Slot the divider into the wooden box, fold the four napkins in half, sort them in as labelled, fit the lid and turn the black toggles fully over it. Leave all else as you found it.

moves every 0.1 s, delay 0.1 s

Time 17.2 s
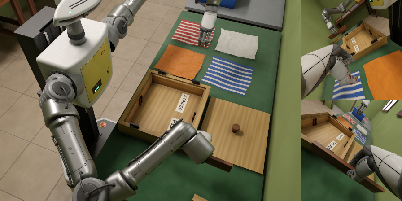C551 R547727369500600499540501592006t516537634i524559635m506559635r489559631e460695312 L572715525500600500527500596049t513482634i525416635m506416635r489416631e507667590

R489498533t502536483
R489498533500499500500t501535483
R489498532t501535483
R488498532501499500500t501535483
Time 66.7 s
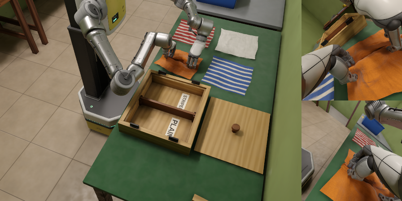C551 R530765551501600502544498590002t517542632i524560634m507562634r489560631e470724456 L566765533499600499544502590032t514475634i525427635m507427635r489427632e558721639

Rt499502499m500498500 Lt501496500i500505500m500505500r500506500
Rt499502500 Li500505500m500505500r500506500
Rt499502500r500499500 Lt501496500i500505500m500505500r500506500
Rt500503499i500498499m500499500r500499500 Lt501496500i500505500m500505500r500506500
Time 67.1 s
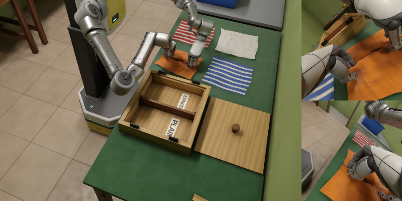C551 R530765551501600502544498590001t517543632i524559634m507560634r489558631e470724456 L566765533499600499544502590022t515472634i525433635m507433635r489435632e558721639

Rt500503499i500497499r500498500 Lt501496500i500506500m500505500r500506500
Rt500503499m500499500 Lt501496501i500506500m500505500r500506500
Rt499503500 Lt501496501i500507500m500505500r500506499
Rt500503500m500499500 Lt501495500i500507499m500506500r500506499
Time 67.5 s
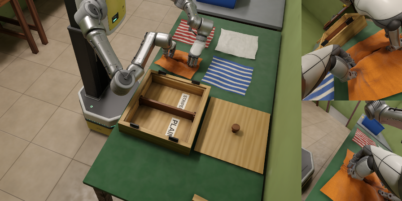C551 R530765551501600502544498590000t518544632i525559634m507560634r489557631e470724456 L566765533499600499544502590012t516467634i525438636m507439636r489442632e558721639

Rt500503499 Lt501493500i500508499m500506500
Rt500504499i499496500m500498500r500499500 Lt501492500i500506499m500506500
Rt500504498i499496499 Lt501492499m500505499
Rt500504499i499496499 Li499501500m500503499
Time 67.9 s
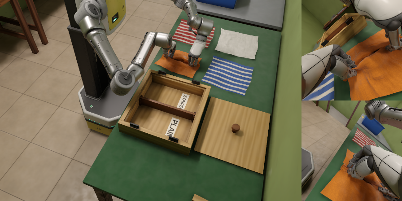C551 R530765551501600502544498590000t518544633i525559635m507559635r489556631e470724456 L566764534499600499544501590001t516464636i525447635m507445636r489448631e558721639

Rt500505498m500498499r500498500 Lt502487497i499504499m499505498
Rt500505499i499496499 Lt502483495i498506498m499506497
Rt500505498 Lt502484495
Rt500505499 Lt502484495
Rt500506498 Lt502484495
Rt500506498 Lt502484495
Rt500506498i500495498m499498499 Lt502484495
Rt500506498 L499500501t502484495
R500497502t500506498 L500497501t502484495
